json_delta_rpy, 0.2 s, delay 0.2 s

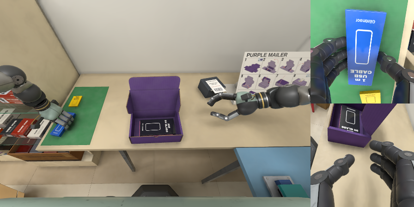R 456 -252 170, 19 82 -53, 90 7 43, 26, tips 0 -22 145, 23 21 147, 0 21 147, -23 21 147. L 472 492 21, 1 0 -100, 18 98 0, 45, tips 0 32 145, 23 -31 146, 0 -31 147, -23 -31 147. Base. Head 0 50. Camera 131 0 592, 64 0 -77, 0 -100 0

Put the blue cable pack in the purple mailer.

{"right": {"grip": 0.21}, "left": {"position": {"x": -13.8, "y": -35.1, "z": 13.8}, "rotation": {"roll": -0.1, "pitch": 0.0, "yaw": -7.2}, "grip": 0.24}}
